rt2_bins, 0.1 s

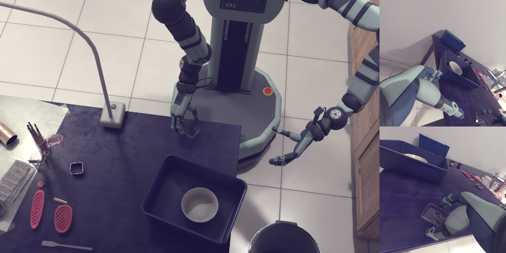R 462 -124 27, 29 35 -89, 81 -59 3, 62, tips 12 2 104, 20 77 106, 5 76 105, -9 34 55. L 545 145 119, -3 -99 -17, -95 -2 30, 81, tips 13 10 103, 18 -89 104, 3 -89 105, -11 -90 102. Camera 1265 -34 1434, -49 -5 -87, -13 99 2

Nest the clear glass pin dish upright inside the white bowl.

0 128 128 126 128 128 128 58 128 128 128 128 128 128 128 128 128 128 128 128 128 128 128 128 128 128 0 128 128 128 128 128 128 128 128 128 128 128 128
